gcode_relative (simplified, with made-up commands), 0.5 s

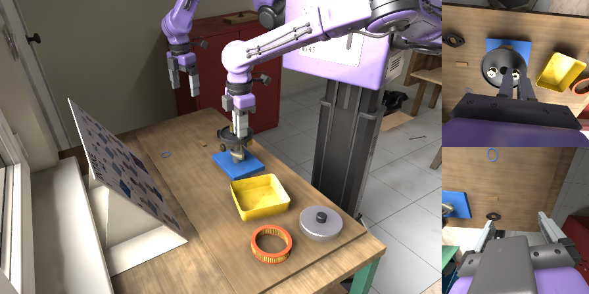R 415 -354 193, 0 0 -100, 0 -100 0, 94. L 449 -69 148, 0 0 -100, 37 93 0, 14. Base. Camera 1010 465 606, -56 -62 -55, -71 70 -6

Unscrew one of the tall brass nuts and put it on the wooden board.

T2 G91 G1 X-0.8 Y-0.4 Z0.0 A-0.1 B0.1 C18.1 S0.2
